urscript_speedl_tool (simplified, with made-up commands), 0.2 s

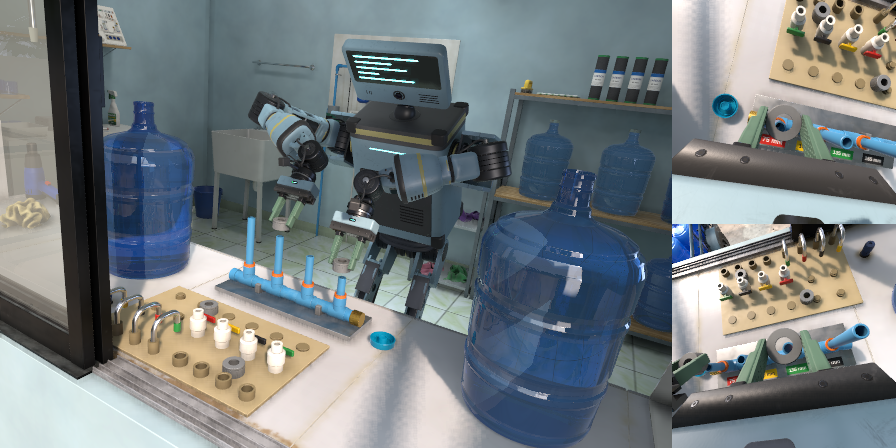R -109 373 1211, -32 77 -55, -86 0 51, 45. L 57 433 1101, -25 87 -43, -87 0 49, 45. Base. Camera 608, 3 29 96, 100 -10 0

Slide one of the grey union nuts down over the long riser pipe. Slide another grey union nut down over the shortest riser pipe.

right: speedl(in_tool([-0.010, -0.001, 0.013, 0.00, 0.00, 0.00]), a=5)
right: rq_move(173)
left: speedl(in_tool([-0.021, 0.001, 0.006, 0.00, 0.00, 0.00]), a=5)
left: rq_move(173)
set_base([0.000, 0.000, 0.00])
